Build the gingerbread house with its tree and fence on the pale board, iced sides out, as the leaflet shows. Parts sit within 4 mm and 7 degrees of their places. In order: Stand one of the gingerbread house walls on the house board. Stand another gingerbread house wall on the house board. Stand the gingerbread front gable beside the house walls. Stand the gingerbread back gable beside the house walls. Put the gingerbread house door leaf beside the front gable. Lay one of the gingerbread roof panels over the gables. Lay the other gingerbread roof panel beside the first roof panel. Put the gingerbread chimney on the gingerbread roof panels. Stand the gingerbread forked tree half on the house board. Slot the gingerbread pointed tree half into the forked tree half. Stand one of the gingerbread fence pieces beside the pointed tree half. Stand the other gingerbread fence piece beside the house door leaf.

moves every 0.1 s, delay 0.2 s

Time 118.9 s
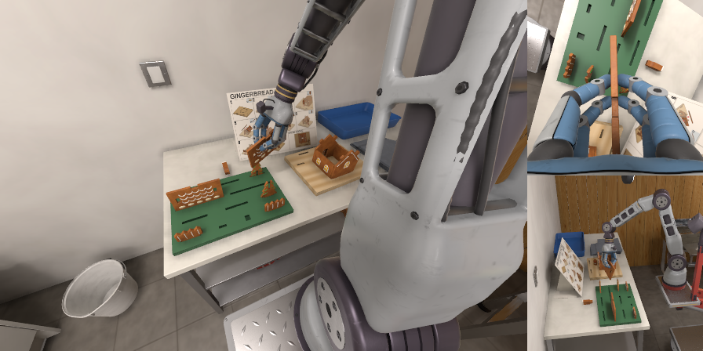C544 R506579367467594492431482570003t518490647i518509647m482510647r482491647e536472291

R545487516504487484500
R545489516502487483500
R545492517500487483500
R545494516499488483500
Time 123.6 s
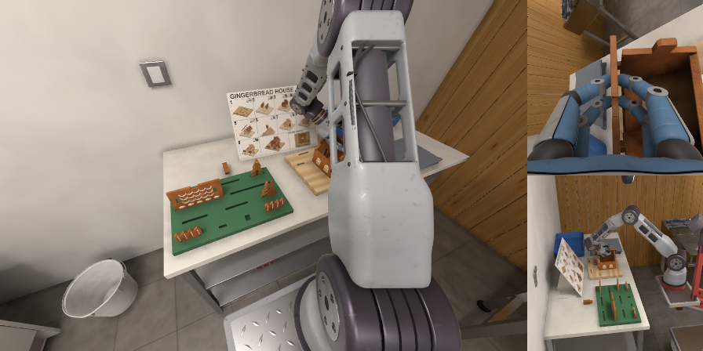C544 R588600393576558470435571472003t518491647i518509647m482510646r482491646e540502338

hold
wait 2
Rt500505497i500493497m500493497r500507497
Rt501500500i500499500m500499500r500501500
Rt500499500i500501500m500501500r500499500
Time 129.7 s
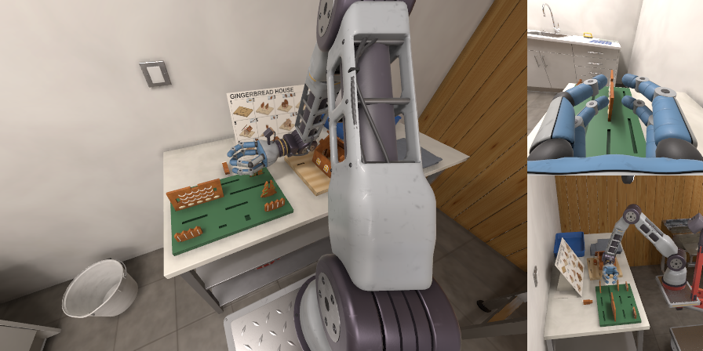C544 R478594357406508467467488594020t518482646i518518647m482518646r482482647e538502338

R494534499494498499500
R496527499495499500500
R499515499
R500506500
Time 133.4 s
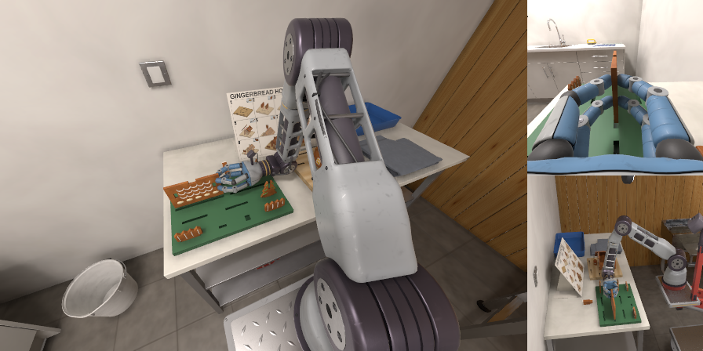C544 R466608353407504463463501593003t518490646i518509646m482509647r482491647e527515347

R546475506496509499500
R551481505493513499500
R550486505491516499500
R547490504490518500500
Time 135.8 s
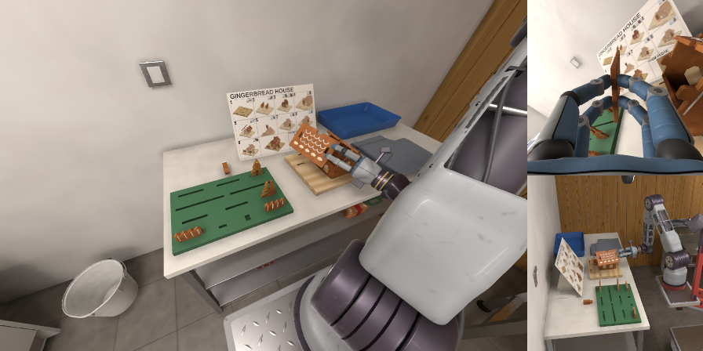C544 R564589366439496579559564549003t518490646i518509646m482509646r482491647e594497309

R518517507499506503500
R510511504499503501500
hold
hold
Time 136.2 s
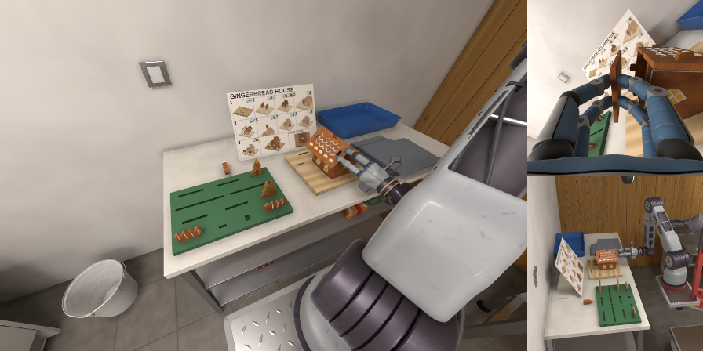C544 R575596369451495587561570538003t518490646i518509646m482509646r482491647e601504311

hold
R502502501500500501500
R504504502500500502500
R505505503500500502500
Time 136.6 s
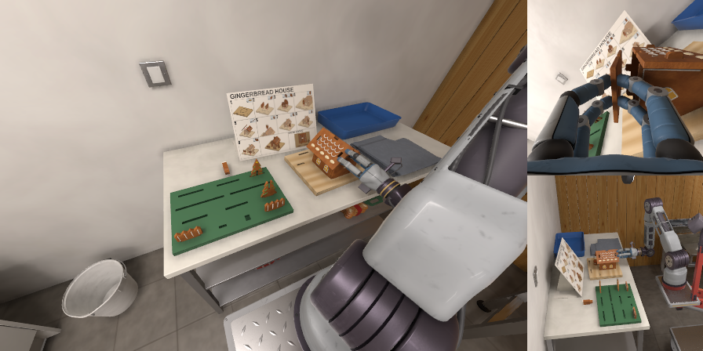C544 R576597369452496588561570537003t518490646i518509646m482509646r482491647e602504311

R505504502
R504504502t500511495i500485493r500517493
R504504502
hold
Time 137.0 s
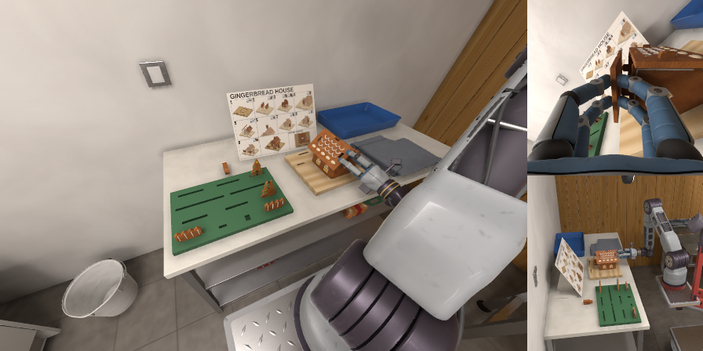C544 R578598370452495588560571537003t518490646i518509646m482509646r482491647e603506312

hold
hold
R501501500500501500500
R501501500499502500500
R501501500
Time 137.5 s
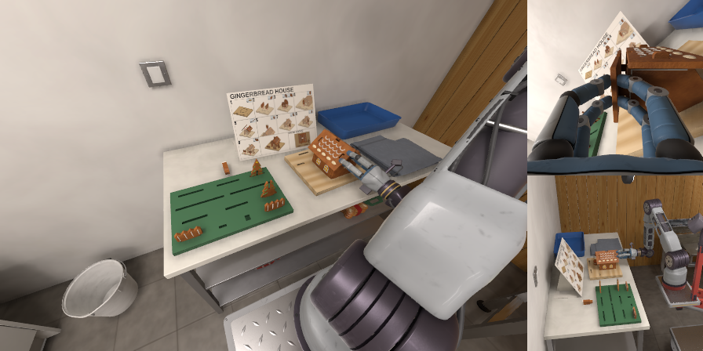C544 R579599371452495587560571537003t518490646i518509646m482509646r482490647e604507312

hold
hold
hold
R502502501499501499500
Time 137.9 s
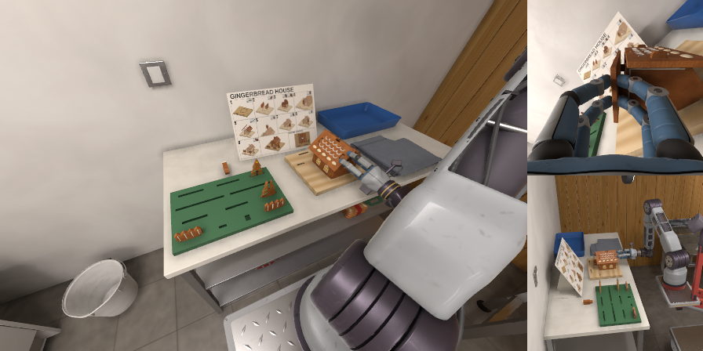C544 R579600371453497588560572535003t518490646i518509646m482509646r482490647e604507312

R503503501498502499500
R503504501498503499500
R503503501498503499500
hold
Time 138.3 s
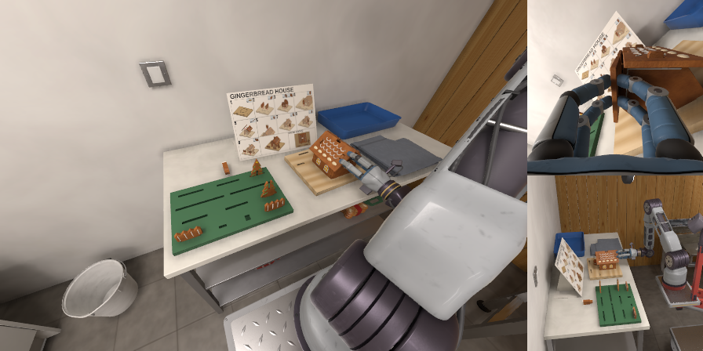C544 R580601371454498589562572533003t518490646i518509646m482509646r482490647e604507312

hold
hold
R500500500t500506497i500492497m500492496r500509496
Rt500499500i500499500m500499500r500501500
Ri500501500m500501500r500499500
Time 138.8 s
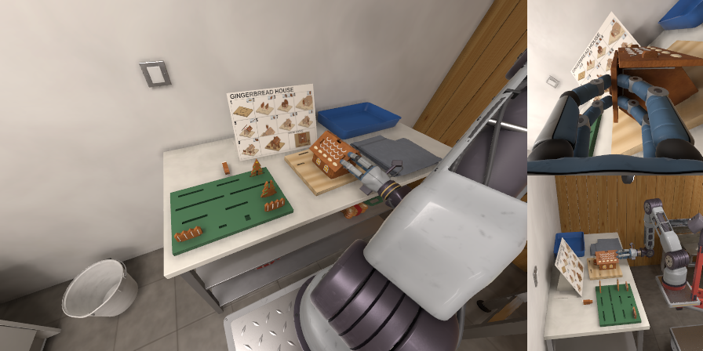C544 R581602371456501590563572530003t518490646i518509646m482509646r482490647e603506311

R500500499
Rt500499500i500501500r500499500
Rm500501500
Rt500495499i500505499m500505499r500495499
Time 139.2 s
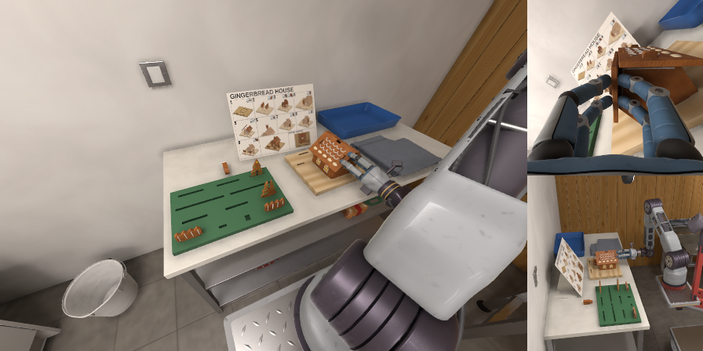C544 R581602371456500590563572530007t518488646i518511647m482511647r482489648e603506311

Rt500494500i500506499m500508499r500492499
Rt500496500m500506500r500494499
Rt500498501
Ri500502501
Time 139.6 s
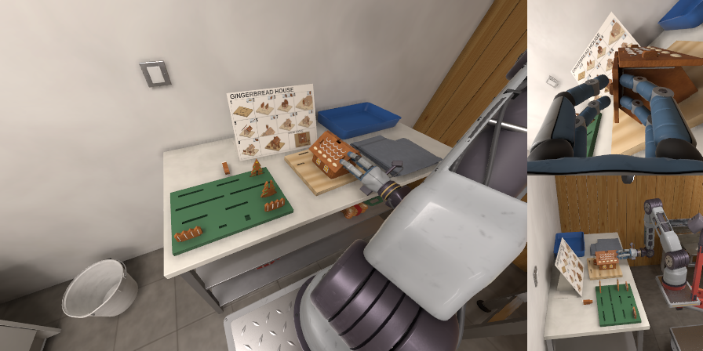C544 R581602371456500590563572530017t518483646i518515646m482516646r482483647e604506311

hold
R501500499
hold
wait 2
R504500492t500498500i500501500m500501500r500499500
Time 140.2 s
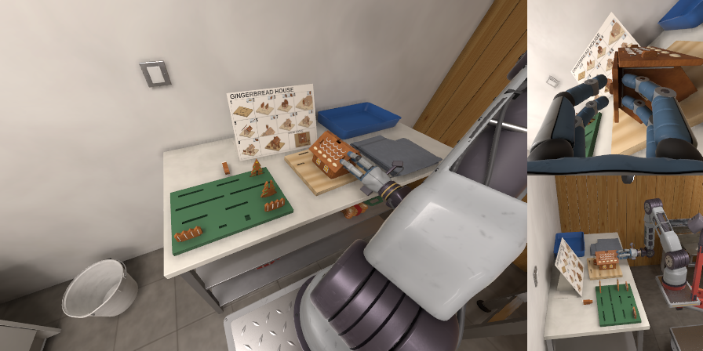C544 R581602371456500590563572530020t518482647i518518647m482518646r482482647e604506311

R508499483t500495500i500505500m500505500r500495500
R511491477498500498500t500494500i500506500m500506500r500494500
R508480479497500496500t500496500
R500466490495500493500m500502500r500498500
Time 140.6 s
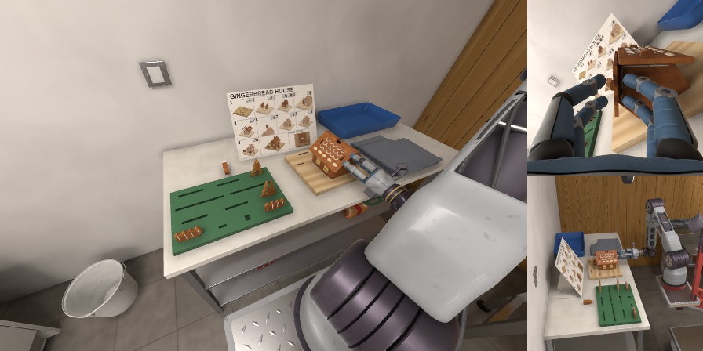C544 R583601366457501590563572530026t518479647i518521647m482521646r482479647e606506309

R488459506493500491500
R475458521492500489500
R466464530491500489500
R460470534490499488500
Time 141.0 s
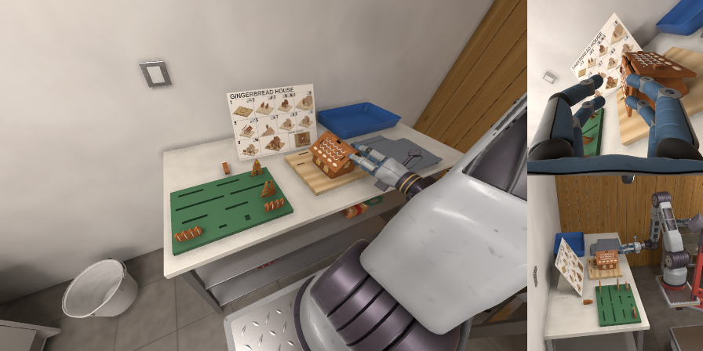C544 R582588365457512590570567524032t518476647i518524647m482524647r482476647e594491297

R457475535489499487500
R454479536489499487500
R452483535489499487500
R451486534488498486500
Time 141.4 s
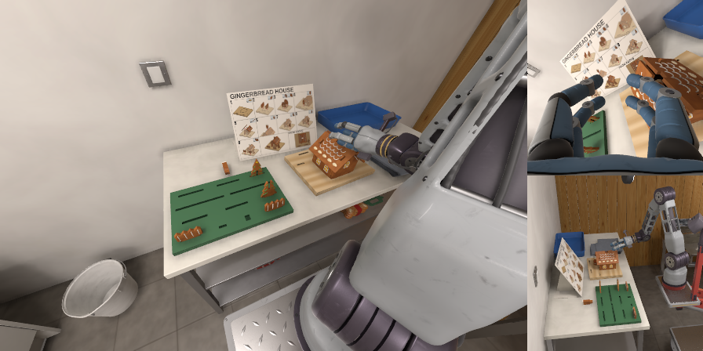C544 R566577378460533586581557516032t518476647i518524647m482524647r482476647e565475290

R450489532487497486500
R450491530487497487500
R451494528488497487500
R457496523489497489500
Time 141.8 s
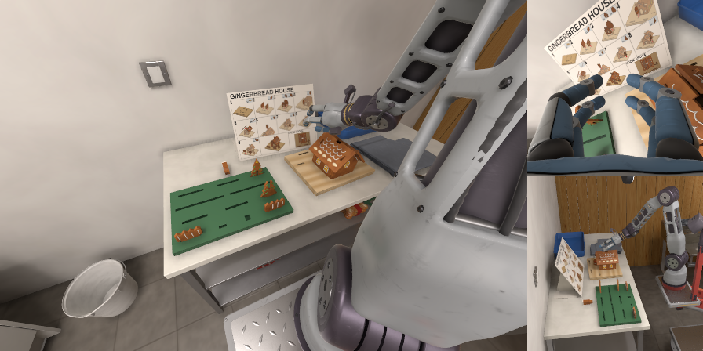C544 R546573392465554577590543511032t518476647i518524647m482524647r482476647e548470282

R464499519490497491500
R471500515492497493500
R474501513493498494500
R476501511494498494500
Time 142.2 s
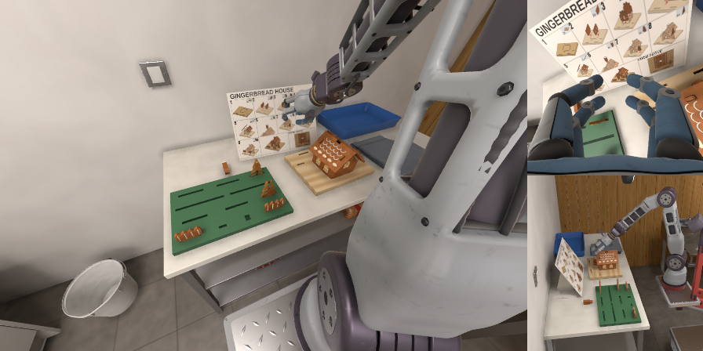C544 R529572401471569566595531509032t518476647i518524647m482524647r482476647e542470284

R476501511494498494500
R474502510493497495500
R472503511492497495500
R467505512491496493500
